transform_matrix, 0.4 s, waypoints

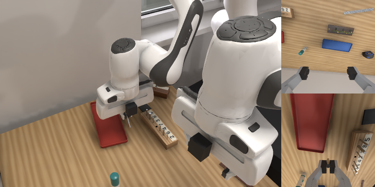R 563 -396 898, 0 -1 -100, -99 17 0, 6. L 616 -22 1116, 0 0 -100, 0 100 0, 80. Camera 913 140 1554, -46 -60 -66, -79 61 0
right matrix: -0.167 -0.986 0.001 0.563 -0.986 0.167 -0.006 -0.396 0.005 -0.002 -1.000 0.898; gripper: 0.006
left matrix: -1.000 0.000 0.001 0.616 0.000 1.000 0.000 -0.022 -0.001 0.000 -1.000 1.116; gripper: 0.080

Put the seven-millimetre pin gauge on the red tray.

right matrix: -0.178 -0.982 0.064 0.615 -0.915 0.189 0.357 -0.434 -0.363 0.004 -0.932 0.879; gripper: 0.003
left matrix: -1.000 0.000 0.000 0.616 0.000 1.000 0.000 -0.021 0.000 0.000 -1.000 1.116
